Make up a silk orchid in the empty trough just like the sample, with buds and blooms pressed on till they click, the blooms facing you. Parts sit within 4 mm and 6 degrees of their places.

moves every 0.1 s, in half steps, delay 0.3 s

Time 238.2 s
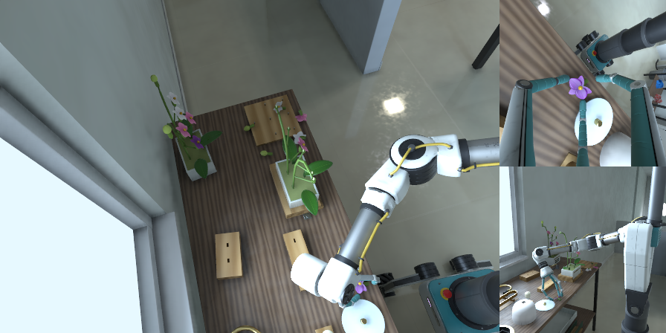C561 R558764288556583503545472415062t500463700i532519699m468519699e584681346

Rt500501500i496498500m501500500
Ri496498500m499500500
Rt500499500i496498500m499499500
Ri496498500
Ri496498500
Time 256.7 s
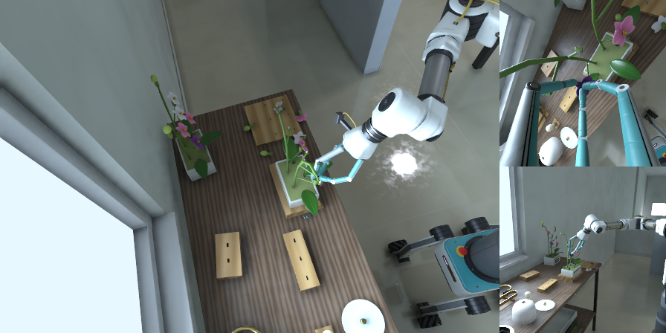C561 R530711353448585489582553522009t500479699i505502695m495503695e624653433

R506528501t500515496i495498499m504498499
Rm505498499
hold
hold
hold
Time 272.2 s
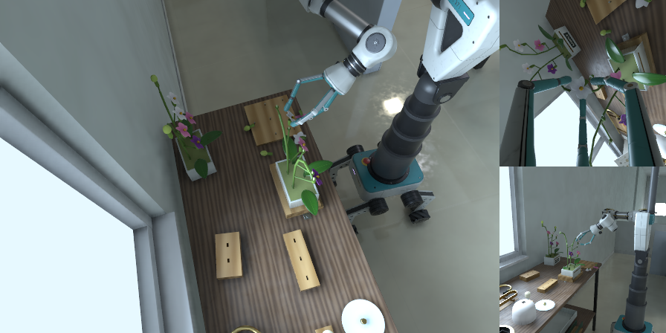C561 R514699396428565476556535425048t500467699i522512699m471517699e522648492

hold
hold
hold
R505502495502504502500
R507504495502508502500
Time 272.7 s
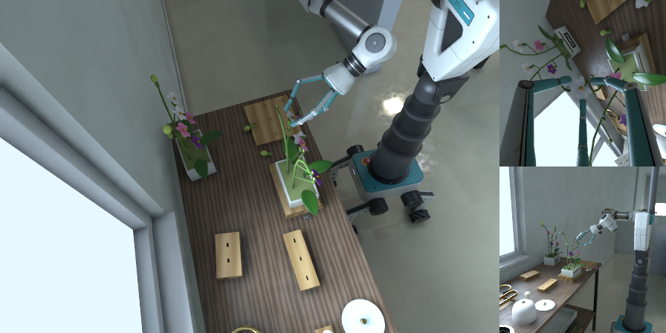C561 R514699397428565476556534425048t500467699i522512699m471517699e522648493

R507504495
hold
hold
hold
hold
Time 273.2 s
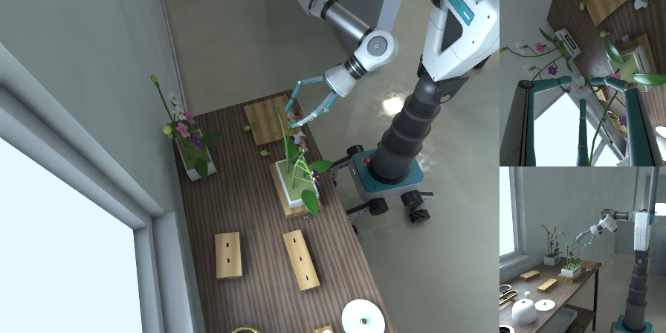C561 R515700396427565479553535423048t500467699i522512699m471517699e522648490

R501502496
R499504496
R499504496
R499504496
R499502496
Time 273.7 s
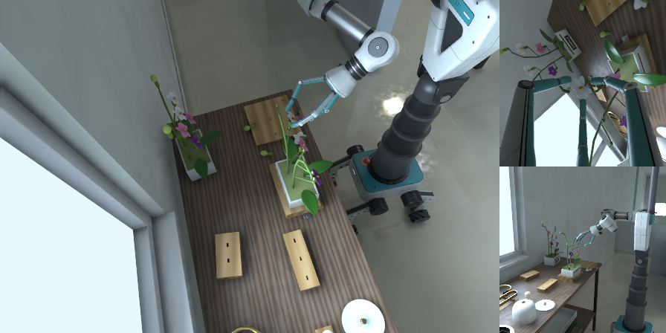C561 R515700396427565480553536423048t500467699i522512699m471517699e522648489

R499502496
R499502496
R501502496
hold
hold
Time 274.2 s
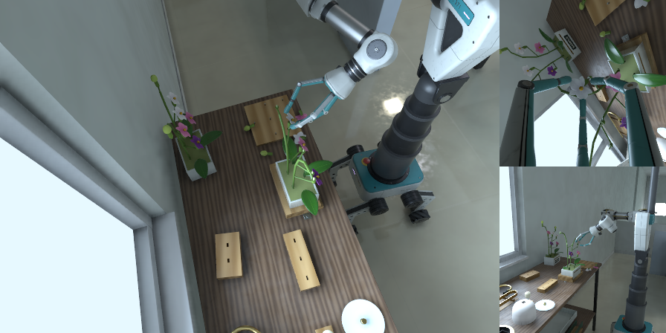C561 R514701396427565480553535423048t500467699i522512699m471517699e522649489

hold
R502500498
hold
R502502498
hold
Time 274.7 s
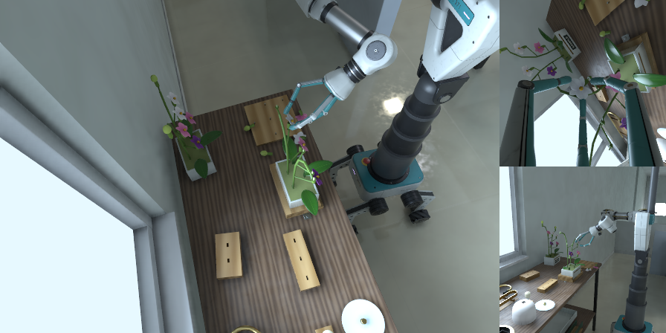C561 R514702395427565480553536423048t500467699i522512699m471517699e522649489

hold
hold
R502502500
R502504500
R502506500
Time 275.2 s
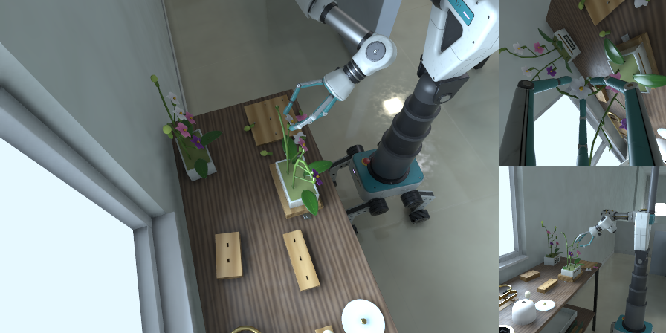C561 R513702395427565480553536423048t500467699i522512699m471517699e522650489

R504504497t500502500i498499500m503498500
R504502497t500501500i499500500m501499500
Rt500499500i501500500m499500500
Rt500499500i501501500m499501500
Rt500498500i502501500m498501500
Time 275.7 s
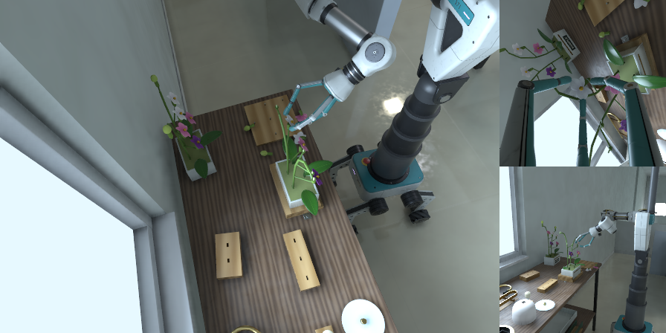C561 R513703396427565480553536423048t500467699i522512699m471517699e522650489

Rt500497500i503502500m498501500
Rt500495500i506503500m496502500
Rt500497500i509505500m498501500
Rt500499500
hold
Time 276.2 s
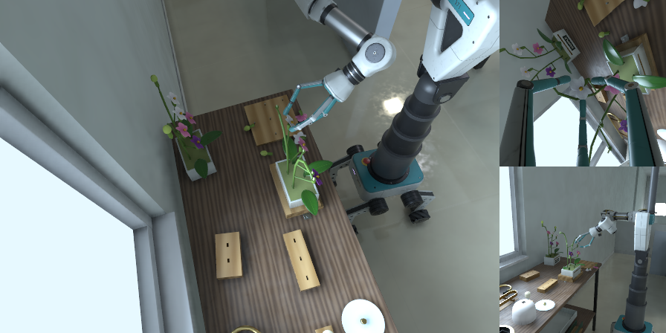C561 R514704395427565480553536423053t500465699i524514700m469518700e522650489

hold
R510492501
R519486503
R521482503
R519482503
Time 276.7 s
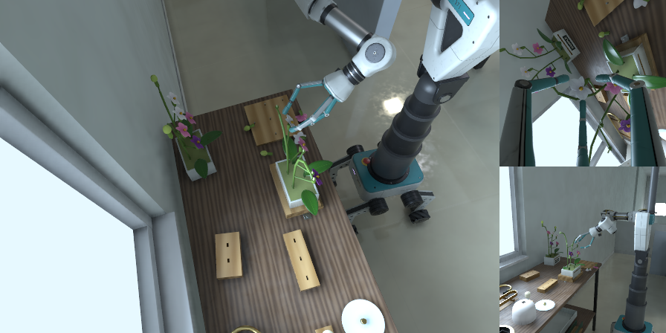C561 R514703395427565480553535423063t500462699i532518700m467519699e522650489

hold
hold
R506498499
hold
R504498497
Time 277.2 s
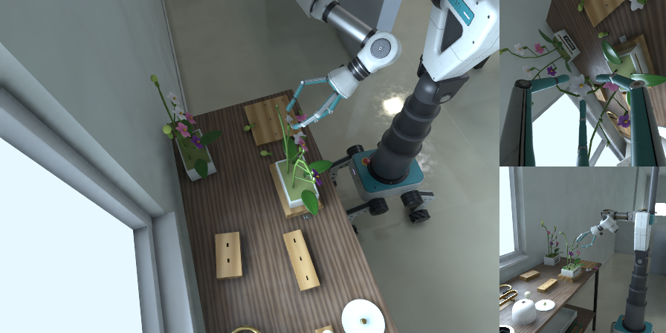C561 R516701396427565479553535423063t500462699i532518700m467519699e522649488

hold
R500494498512490498500t500505500i495497500m505497500
R495486497534470497500t500511500i490495500m510494500
R491478495552450497500t500512500i489494500m510494500
R491474495562440495500t500512500i489494500m511494500
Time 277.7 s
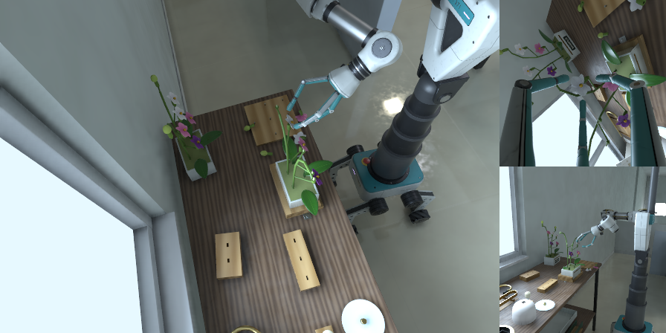C561 R517701396427565480553535423063t500462699i532518700m467519699e522649488

R491474495564434495500t500507500i495497500m505497500
R491476495564432495500t500512497i485491495m515491495
R489478493558434496500t500501500i498499500m502499500
R489480493550440495500t500504499i495497499m505497499
R489486493540450496500t500519494i478488491m522488491
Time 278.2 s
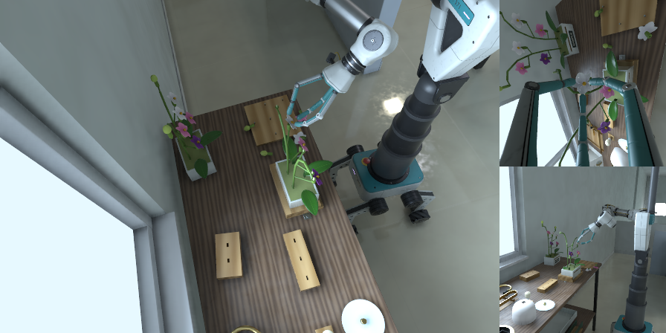C561 R515698396435574481573555460031t500478699i519511700m481511700e523636491

R489492493530462496500t500500501i501501501m499500501
R489498495520476497500t500504499i494497498m506496498
R491502495510486499500t500490503i511507504m490506504
R493502497t500495502
R495502497m492505503
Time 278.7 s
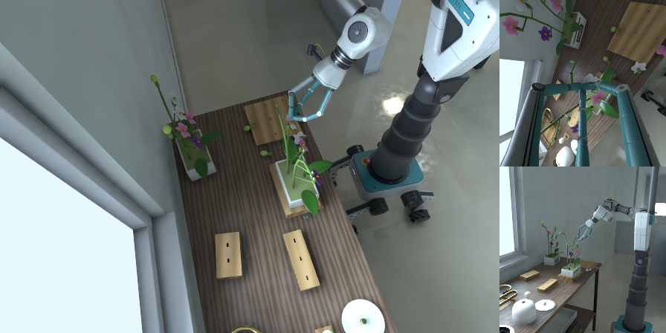C561 R513695395445582483581557512000t500492696i505502695m495502695e525625493

Ri503501501
hold
R502500498
hold
hold
